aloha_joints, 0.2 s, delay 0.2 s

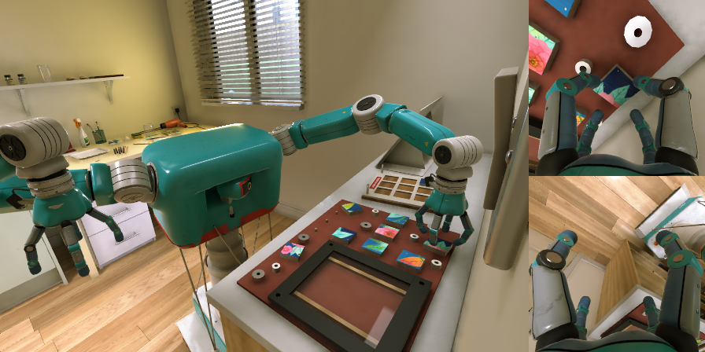R joints 145 119 -100 132 122 -110 -45, 272 -411 174, 0 0 -100, 0 100 0, 120, tips 0 -67 123, 66 0 123, 0 66 123, -66 0 123. L joints 114 51 -110 60 -58 79 117, 624 294 49, 1 0 -100, -6 100 0, 57, tips 0 35 123, 35 0 123, 0 -35 123, -35 0 123. Torso joints 225. Base. Camera 825 -363 472, -75 53 -38, 60 80 -8
[1.995, 0.893, -1.925, 1.050, -1.014, 1.374, 2.050, 0.46, 0.000, 0.035, 0.123, 0.035, 0.000, 0.123, 0.000, -0.035, 0.123, -0.035, 0.000, 0.123, 2.532, 2.085, -1.751, 2.302, 2.126, -1.923, -0.793, 0.95, 0.000, -0.067, 0.123, 0.066, 0.000, 0.123, 0.000, 0.066, 0.123, -0.066, 0.000, 0.123, 0.225, 0.000, 0.000, 0.000]

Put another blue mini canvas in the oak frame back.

[1.960, 0.893, -1.930, 1.075, -1.028, 1.327, 2.061, 0.37, 0.000, 0.030, 0.123, 0.029, 0.000, 0.123, 0.000, -0.029, 0.123, -0.029, 0.000, 0.123, 2.533, 2.086, -1.750, 2.302, 2.126, -1.923, -0.793, 0.95, 0.000, -0.067, 0.123, 0.066, 0.000, 0.124, 0.000, 0.066, 0.124, -0.066, 0.000, 0.124, 0.225, 0.000, 0.000, 0.000]
